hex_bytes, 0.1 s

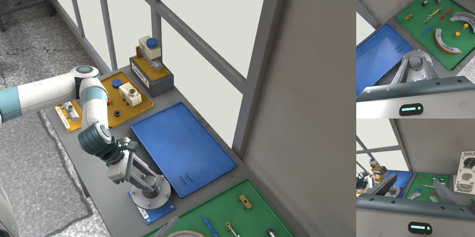R 46 778 289, 47 43 77, 71 35 -62, 128. L -79 999 573, 54 84 -3, -6 0 -100, 44. Camera 1130, 1 77 64, 100 -1 0

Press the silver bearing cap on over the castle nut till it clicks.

8008008008008008000008017FE808800800800BC1
